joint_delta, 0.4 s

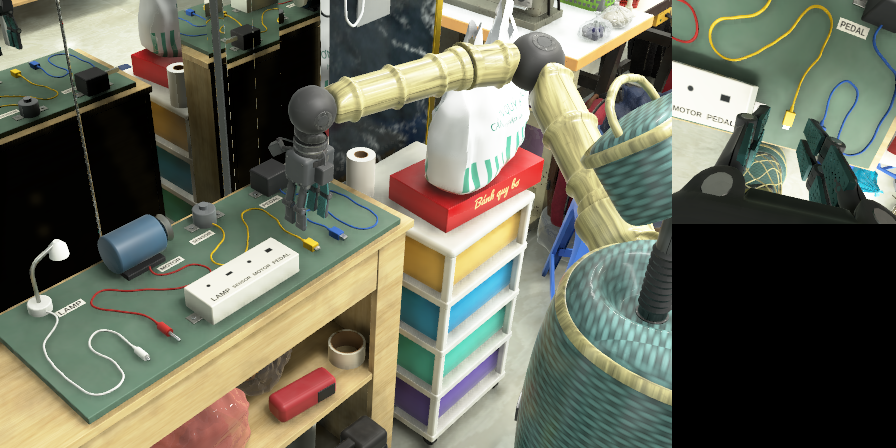R joints 125 52 66 110 106 87 72, 698 -259 112, 8 -3 -100, -33 -94 1, 47. Torso joints 449. Base. Camera 95 990 1059, 32 -75 -58, -92 -40 1

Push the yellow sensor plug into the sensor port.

R472505485472520495463500 B500500500
